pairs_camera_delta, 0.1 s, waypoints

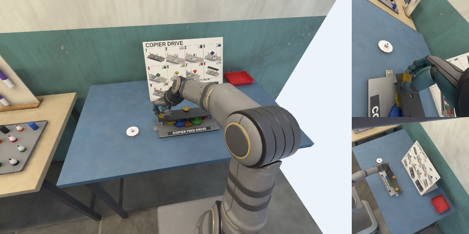R -63 -7 693, 1 69 72, -78 -44 44, 19, tips 13 23 104, 20 56 105, 5 54 105. Base. Head -9 47. Camera 574, 0 -69 -73

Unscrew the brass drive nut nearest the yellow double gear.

rotation rx=+0.2 ry=-34.2 rz=-34.3 grip=-15 thumb thumb_x=+1 thumb_y=+18 thumb_z=-6 index index_x=-1 index_y=-9 index_z=-2 middle middle_x=+0 middle_y=-7 middle_z=-2 | base forward=+0 left=+0 turn_left=+0.0 | head pan=-0.2 tilt=-0.1
